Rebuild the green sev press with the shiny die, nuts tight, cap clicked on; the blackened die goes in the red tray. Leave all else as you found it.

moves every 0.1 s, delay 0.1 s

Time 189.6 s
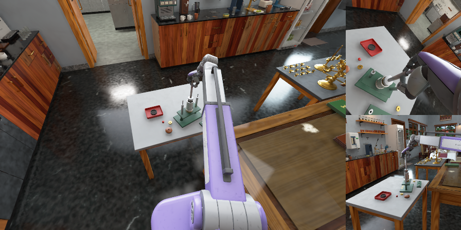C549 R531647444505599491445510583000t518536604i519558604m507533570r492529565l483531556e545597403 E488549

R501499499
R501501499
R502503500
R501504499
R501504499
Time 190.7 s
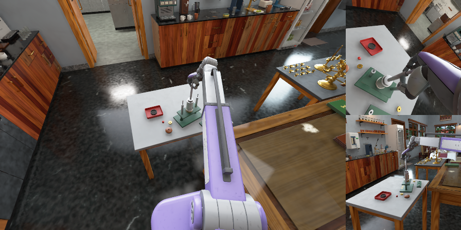C549 R531650444505599491445510583000t518536604i519558604m507533570r492529565l483531556e545600403 E488549

R501501499
R500510498
R500519498
R500524499
R500526499
R500527499
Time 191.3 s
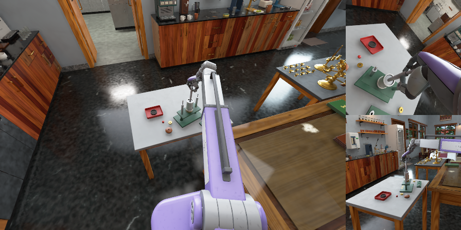C549 R531657444505599491445510583000t518536604i519558604m507533570r492529565l483531556e545606403 E488549

R500526498
R501522499
R501518499
R501513499
R500510498t501510494i502490494
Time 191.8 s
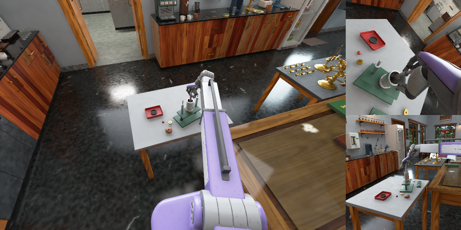C549 R531672444505599491445510583000t518536604i519558604m507533570r492529564l483531556e545619402 E488549

R500504499t500502499i500498499r500500499
R500501499t500499500i500501500r500500501
Rr499500500
Rt500499500r500500499
Rt500499500i500501500r500500499
Rt500495499i499503500
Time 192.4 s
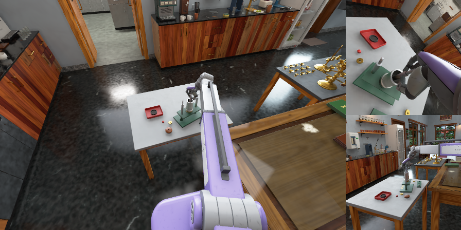C549 R531674444505599492445510583000t518534605i519560605m507533570r492529565l483531556e545620403 E488549

Rt499491501i498508501m500501507r500500503l500500506
Rt500491501m500502509r500499506l499500505
Rt500497499i499504500m500500509r499502508l499501509
Rt500501499i500501500m499502506r499502506l500501505
Rm500501503r499503506l500502507
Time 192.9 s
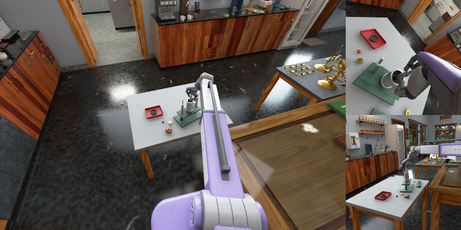C549 R531674444505599491445510583010t517526604i517568605m507534579r492529572l482531564e545620402 E488549

Rt500502500m500501503r500501503l500501506
R501498499m500501503r500501503l500500504
R501490499l500500502
R501480499m500501503l500501502
R500467499m500501503
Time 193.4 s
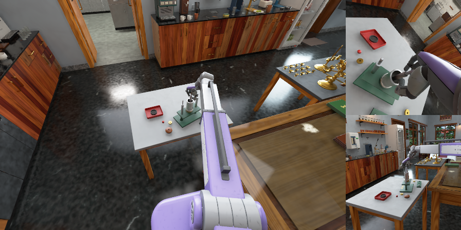C549 R531672444505599491445510583009t517528604i518568605m507535584r492531578l482532570e545619402 E488549

R500457499
R500458499
R501466499
R501480499
R501491500
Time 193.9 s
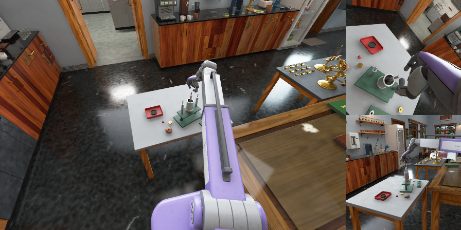C549 R531654444506600492445510583009t517528604i518568605m507536586r492532578l482532570e545604402 E488549

hold
R500499499
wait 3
Rt501498502i500502503m499501503
Rt501491510i500512512m499508513
Rt502478516i502524514m498533532
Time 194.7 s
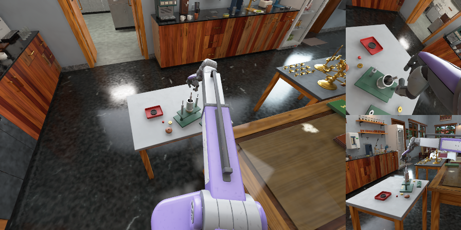C549 R531653444505599491445510583014t518526607i517572610m506538590r492532578l482532570e545602403 E488549

Rt498468515i504529510m499554534
Rt499472508i505523502m500553521
Rt499482502i505512499m502539506
Rt499492500m502520500
Rt497497500
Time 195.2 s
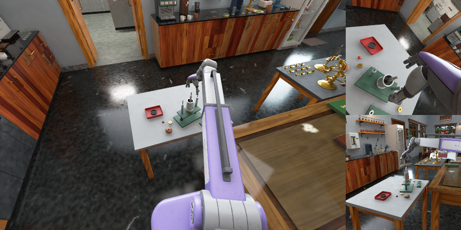C549 R531653444505599491445510583093t518491622i523603619m506599624r492532578l482532570e545602403 E488549

R501499499t498501499i500499500m500500499
R507497498501500500500t499505499i500496501m500495499
R516496496501500501500t500508500i500493502m500491500
R528502492502500501500t500510500i500491502m500490500
R540511489502500502500t500511500i500493502m500489500
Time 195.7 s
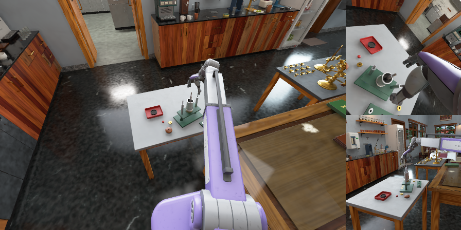C549 R535652443505600493445509583087t515496622i524598621m506597623r492532578l482532570e547602402 E488549

R545521488503500502500t499511500i500494502m500495500
R546528488503500502500t499504500i500493501m500495500
R543533489t500502500i500494501m500497500
R540538489502500501500t500501500m500497500
R536542491502500501500t500502500
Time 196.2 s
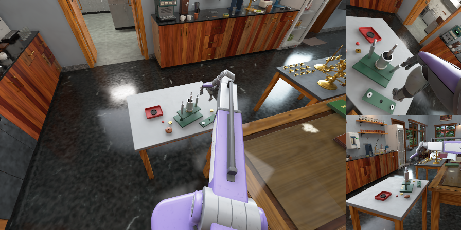C549 R557665438501600497444504583066t515507622i524587623m506588623r492532578l482532570e566613395 E488549

R532545491502501501500t500504500i500496500m500497500l501500500
R526547493t500499500i500501500m500499500l500500501
R521549494501500500500t500502500i500501500m500498500l500500501
R515551496501500500500t500499500m500501500
R511553497501500500500
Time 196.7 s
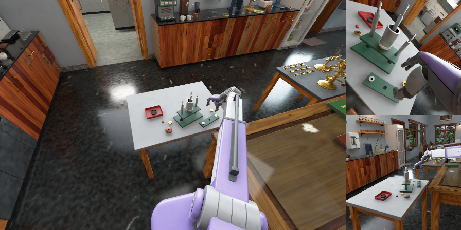C549 R571690435500600500445500583062t515509622i524587623m506585623r492532578l482532571e580634391 E488549

R506553498t500499500
R502550499
R500542499
R500530499
R500516499
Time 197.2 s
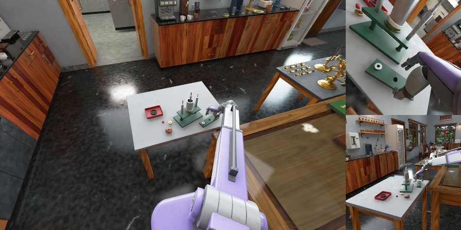C549 R573715434500600500445500583063t515508622i524587623m506586623r492532578l482532571e583656391 E488549

hold
hold
hold
hold
R500506500t500503500i500499500m500497500
R499512500500499500500t500505500i500497500m500495500
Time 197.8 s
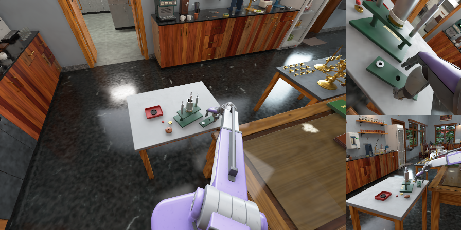C549 R573718434500600500445500583063t515508622i524587623m506586623r492532578l482532571e583660391 E488549

R499515500m500495500
R500512499t500503500i500497500m500495500
R500507499t500502500i500497500m500495500
Ri500497500m500495500
R500500500t500502500m500500499
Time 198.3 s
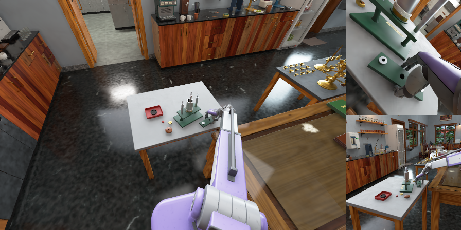C549 R573724434500600500444500583053t515513622i524583623m506580623r492532578l482532571e583665391 E488549

Rt500503500i500497500m500500499
Rt500504500
Rt500504500
Rt500504500i500502500m500500501
Rt500500499
Rt500509499i500496500m500495500r500499498l501500498
Rt501519496i499491500m500490498r500499496l501499496
Rt502526494i499487499m500487497l502499496
Ri499489499r500499496l502499496
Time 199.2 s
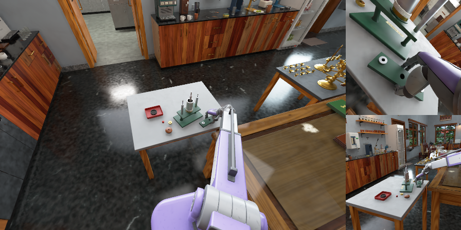C549 R573724434500600500444500583047t515517622i524579623m506579623r492531576l482532568e583665391 E488549

Ri499489499m500488497r500499496l502500496
Rr500499496l501499496
Rm499487497r500499496l501499496
R500496499t502527492i499488498m499486496r500499496l501499496
R500489499r500499496
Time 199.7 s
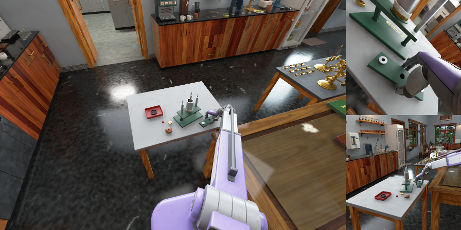C549 R573724434500600500444500583047t515517622i524579623m506579623r492530571l484530562e583665391 E488549

R500478500i499487499r500499496l500500498
R500468500r500499496
R499458499r500500496l500501499
R498452499
R496449500
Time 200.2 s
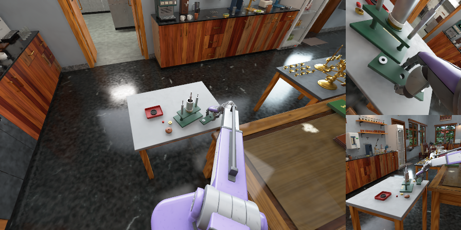C549 R573713434500600500444500583046t515518622i524579623m506579623r492528567l483530558e583656391 E488549

R493449501r500500497l500501499
R490449501
R486450502
R483451503
R480453503
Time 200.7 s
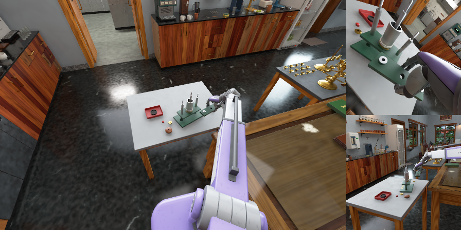C549 R568688435500600500444500583046t515518622i524579623m506579623r492529564l483531556e579634391 E488549

R477454504
R475457504
R471458505
R469460506
R467462507
